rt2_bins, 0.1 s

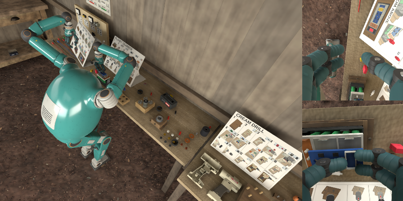R 316 174 107, -1 0 -100, 0 100 0, 9, tips 0 -16 130, 12 11 131, -12 10 131. L 262 467 235, -1 -1 -100, 100 6 -1, 26, tips 0 22 146, 12 -21 146, -12 -21 147. Base. Camera -348 -888 1075, 56 40 -73, 68 -73 11

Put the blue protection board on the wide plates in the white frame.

0 128 128 127 128 127 128 255 128 128 128 128 128 128 128 128 128 128 128 128 128 128 128 204 128 128 128 128 128 128 128 128 128 128 128 128
